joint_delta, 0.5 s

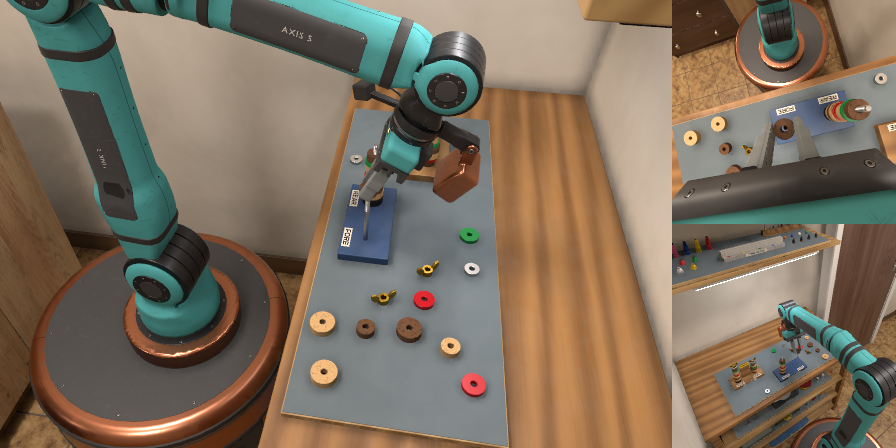R joints 8 -8 111 -1 102 -3, 473 -61 150, -42 3 -91, 9 100 0, 27. Camera 497 -712 712, -8 70 -71, 99 12 0

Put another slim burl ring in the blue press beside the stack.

R500501509500489501490
